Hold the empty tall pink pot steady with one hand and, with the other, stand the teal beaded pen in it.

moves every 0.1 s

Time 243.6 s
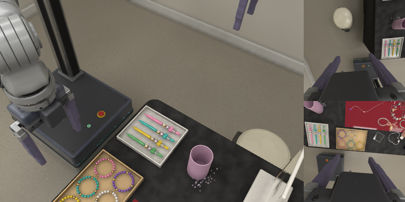C551 R458620318500600500440500420080e445557340 L568620417500600500440500420080e548557432

R500499501 L499499501500500500492
R504499503499498498500 L494499496499500499500
R511498507498496496500 L484499489497500497477
R520498512497493493500 L472498480496500494500
R528497516496491490500 L462497474494500492467
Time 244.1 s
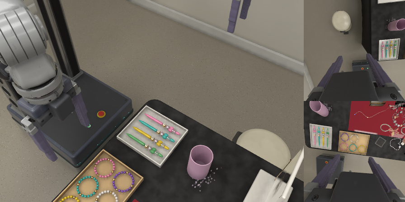C551 R464619321507600497446501416080e446557343 L561620412505600496440500420062e541557431

R533496519496489488500 L456496469493500491500
R534495520496488488500 L454495468493500491470
R534493520496488488500 L454494467493500491500
R535492520495488488500 L455494467493500491482
R534491520495488488500 L455493467493500491500
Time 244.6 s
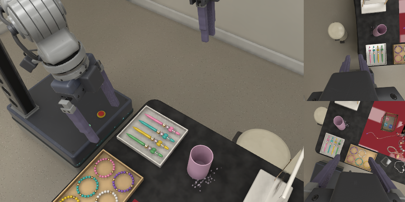C551 R481617331528596493465504406080e448557354 L538617395521597485440501420022e512557424

R535490521495488488500 L455492468493500491500
R535489521496488488500 L455491468493500491500
R534488521496488488500 L455490468493500491500
R532487519496489489500 L458489470493500492500
R528488517496491490500 L463490474494500493500
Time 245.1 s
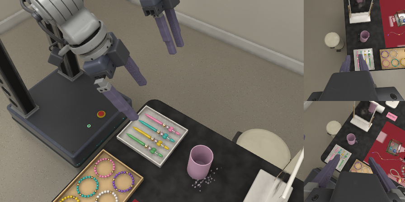C551 R498612341547588494485502401080e452557363 L517613379535590474441501420022e484557418

R522490514497493492500 L471492480495500494500
R516492510498494493500 L479494485496500496500
R510494506 L487496491497500497500
L494497496
R501498502
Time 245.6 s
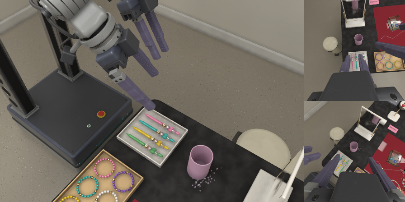C551 R504610344554584496491500400080e454557366 L509611373541586470441500419022e473557415

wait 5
L501499502
hold
L500499501
hold
hold
hold
R500501501 L500501501
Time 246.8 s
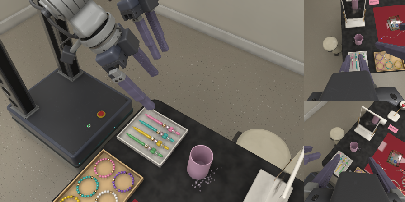C551 R504610344554584496491500400080e453557366 L509611373540586470441500420022e473557415

R500505501e500506500 L500505501e500506500
R500509501e500511500 L500510501e500511500
R500514500e500515500 L500514501e500515500
R500518500e500519500 L500518501e500519500
R500522501e501522500 L500523501e501522499
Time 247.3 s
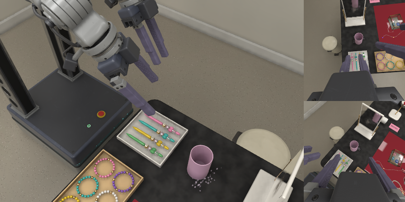C551 R504615344554584496491500400080e454563366 L509617373540586470441500420022e473563415

R500526501e502524500 L500526501e502524498
R500529501e504524500 L500529500e503524497
R500528501e503524500 L500529500e503524498
R500527501e501524500 L500528501e502524499
R500527501e501524500 L500528501e501524500
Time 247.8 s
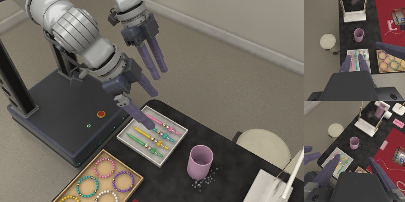C551 R504628344553585496491500400080e454575366 L509630373539587471441500420022e474575414

R500526501e501524500 L500527501e501524500
R500528501e501524500 L500528501e501524499
R500527500e501524500 L500528501e501524499
R500527500e501524500 L500528501e501524499
R500527501e500524500 L500528500e501524499
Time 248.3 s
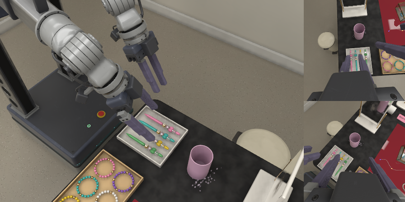C551 R504641344552585496491500400080e455587366 L509642373539588471441500420022e474587414

R500527501e500524500 L500528500e501524499
R500526501e499524500 L500526501e500524500
R500526501e499524500 L500526501e500524501
R500526501e500524500 L499527501e500524500
R500526500e500524500 L499527500e501524499
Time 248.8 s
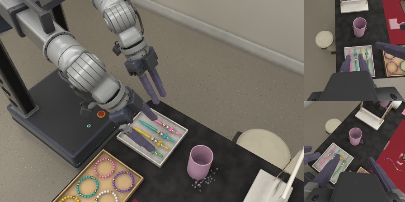C551 R504653344553585496491500400080e454600366 L509655373539587471441500420022e474600414

R500528500e501524500 L500529500e501524499
R500527500e501524500 L500528501e501524499
R500526501e500524501 L500527501e501524500
R500526501e500524501 L500527501e500524500
R499527501e500524500 L500527500e501524499
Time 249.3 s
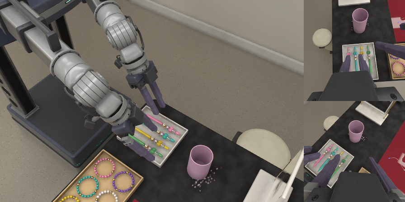C551 R504666344553585496491500400080e454612366 L509667373539587471441500420022e474612414

R500527501e500524500 L500527500e501524500
R500527501e500524500 L500527501e501524500
R500527501e501524500 L500528501e501524500
R500526500e500524500 L500527501e501524500
R500526500e499524500 L500526500e500524500
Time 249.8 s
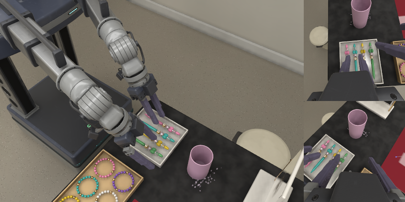C551 R504678344553585496491500400080e454625366 L509680373539587471441500420022e474625414

R500523500e498524500 L500523501e499524501
R500519501e496522501 L500519501e498522502
R500513501e497516501 L500514501e498516501
R500508501e499510501 L500508500e500510500
L499503500
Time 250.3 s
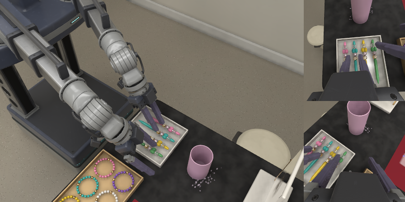C551 R504687344554584496491500400080e454634366 L509689373541586470441500420022e473634415

hold
L500499501
hold
hold
hold
L502504499502500503500
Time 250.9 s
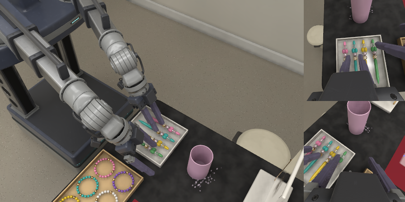C551 R504687344554584496491500400080e454635366 L509689373540587470441500420022e473635415

L504508497505500507500
R500499500 L507512494508501510500
L508514494510501513500
L509513493511500515500
L509511493511500515500
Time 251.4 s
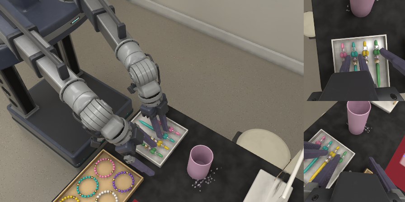C551 R504687344554584496491500400080e454635366 L513695370521597484440500420022e486635404

L508508494511500515500
L506505496511500515500
L503503499510500513500
L500501500508500511500
L499499501507500509500
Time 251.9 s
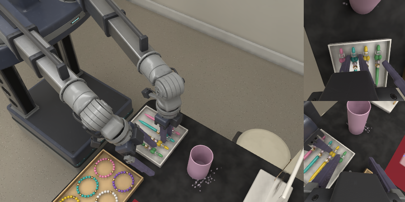C551 R504687344554584496491500400080e454635366 L515697369499600501440500420022e502635391

L500499501505500506500
L500499501
L499499501501500501500
hold
L500499501500500500478
hold
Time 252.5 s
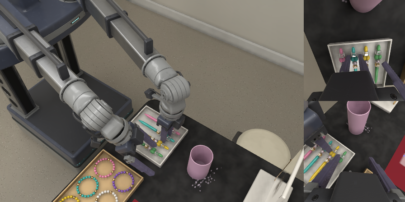C551 R504688344554584496491500400080e454635366 L514697369494600504440500420022e505635388

hold
hold
L500499500
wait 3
R500497501 L500497501
R500491501e499493500 L500491501e501493500
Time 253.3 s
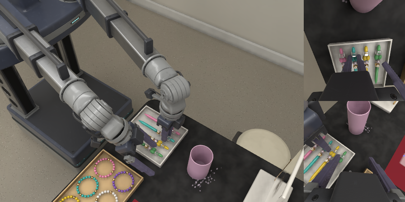C551 R504687344554584496491500400080e454634366 L515697369495600504440500420013e505634388

R500482501e499484500 L500483501e501484500
R499474501e497478501 L500474500e501478500
R499468500e496476501 L500469500e501476499
R500468500e496476501 L500468501e501476500
R500470500e498476500 L500468501e501476500
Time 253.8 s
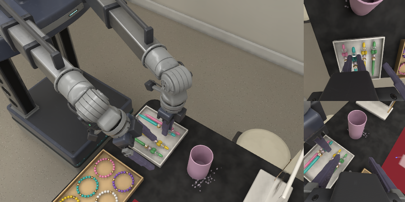C551 R504676344556583496491500400080e453624366 L515687369494600505440500420013e505624388

R500470501e499476501 L500468501e501476500
R500473501e500476501 L499470501e500476500
R500479501e503478500 L499476501e499478501
R500488501
hold
